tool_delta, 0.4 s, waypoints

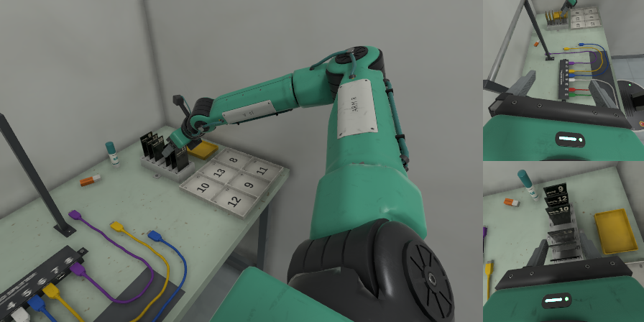R -214 475 716, -58 73 36, 53 0 85, 65. L -518 266 138, 35 60 72, 77 26 -58, 110. Camera 580, 0 59 80, 100 0 0

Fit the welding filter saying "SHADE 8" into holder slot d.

R499499501500500500494 L500500500500500500500
